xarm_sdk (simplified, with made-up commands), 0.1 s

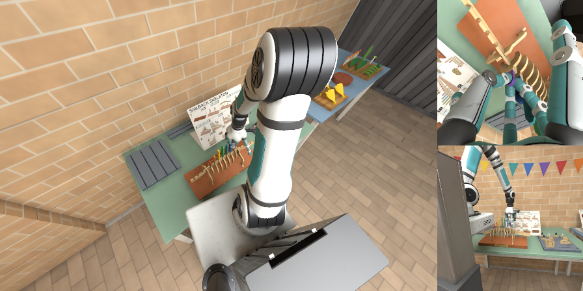R 414 -124 206, 0 2 -100, -18 98 2, 3, tips 0 -9 146, 93 -30 144, 6 8 147, -6 8 146, -96 -31 142. Base. Camera 6 157 913, 51 -23 -83, -41 -91 0
arm.set_servo_cartesian([414.2, -123.6, 206.1, 179.1, 0.3, -169.5])
arm.set_gripper_position(18)
arm.move_thumb(0.0, -8.8, 145.9)
arm.move_index(93.4, -30.4, 143.8)
arm.move_middle(6.5, 8.0, 146.8)
arm.move_ring(-5.6, 8.1, 146.3)
arm.move_little(-96.2, -31.3, 142.3)
base.move(0.0, 0.0, 0.0)

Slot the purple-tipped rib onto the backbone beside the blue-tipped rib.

arm.set_servo_cartesian([414.1, -124.0, 200.4, 179.2, 0.4, -169.5])
arm.set_gripper_position(0)
arm.move_thumb(0.0, 4.5, 137.3)
arm.move_index(93.3, -30.3, 143.9)
arm.move_middle(-1.4, -2.5, 138.8)
arm.move_ring(3.4, -2.1, 138.1)
arm.move_little(-95.9, -31.2, 142.5)
base.move(0.1, 0.0, 0.0)
